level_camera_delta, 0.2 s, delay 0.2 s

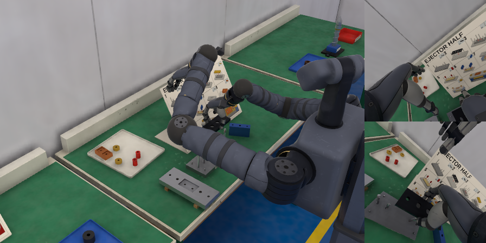R 130 955 1379, -1 100 1, -78 -2 63, 50, tips 15 13 125, 23 77 126, 6 78 125, -10 42 56, -22 41 51. L 14 817 1387, 0 100 0, 77 0 -64, 96, tips 15 12 123, 21 -106 124, 4 -106 125, -13 -107 122, -28 -104 102. Base. Camera 1115, 0 57 82, 100 0 0

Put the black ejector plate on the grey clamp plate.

R490544465499500500486t503538490i498480496m499481494r500500500l501500500 L501500500500500500500 B500500500
